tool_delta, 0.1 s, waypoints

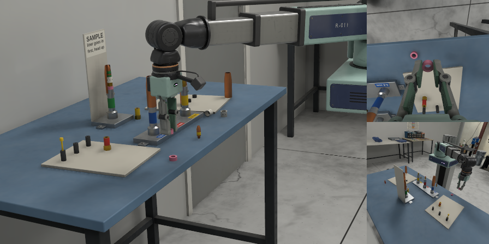R -57 443 1406, 0 100 0, -49 0 -87, 19. Camera 1388, -1 29 96, 100 5 0

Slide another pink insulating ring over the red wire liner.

R490413472500500500491
